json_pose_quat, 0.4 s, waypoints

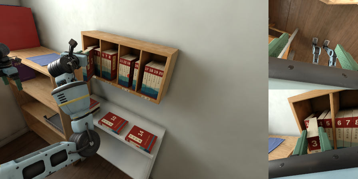R 675 -154 465, 96 27 1, 27 -96 0, 25. L 505 249 222, 0 0 -100, 0 -100 0, 110. Base. Camera 128 -628 685, 82 25 -52, 36 -93 12
{"right": {"position": [0.675, -0.154, 0.465], "rotation": [0.097, -0.697, -0.099, -0.703], "gripper": 0.025}, "left": {"position": [0.505, 0.249, 0.222], "rotation": [0.000, 1.000, 0.000, 0.000], "gripper": 0.110}, "base": [0.000, 0.000, 0.000]}

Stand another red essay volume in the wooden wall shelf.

{"right": {"position": [0.687, -0.118, 0.464], "rotation": [-0.048, -0.701, 0.043, -0.711], "gripper": 0.000}}
